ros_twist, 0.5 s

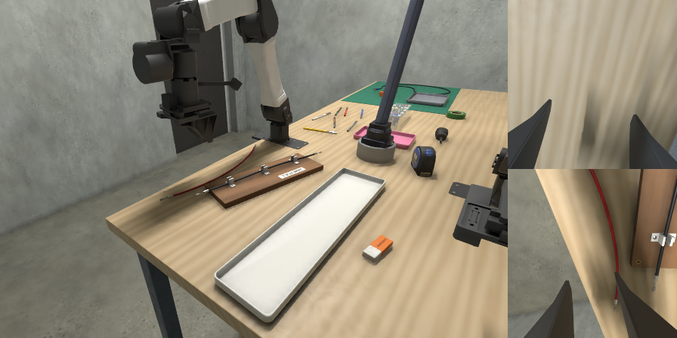R 383 -286 116, 2 -7 -100, 4 100 -6, 42. L 398 295 112, -5 2 -100, 0 100 2, 75. Camera 773 229 351, -65 -60 -46, -66 75 -3

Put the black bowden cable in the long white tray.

right_twist: {linear: {x: -0.141, y: 0.157, z: -0.035}, angular: {x: 0.03, y: -0.09, z: -0.21}}
right_gripper: {position: 0.042}
left_twist: {linear: {x: 0.000, y: 0.000, z: 0.000}, angular: {x: 0.00, y: 0.00, z: 0.00}}
left_gripper: {position: 0.075}
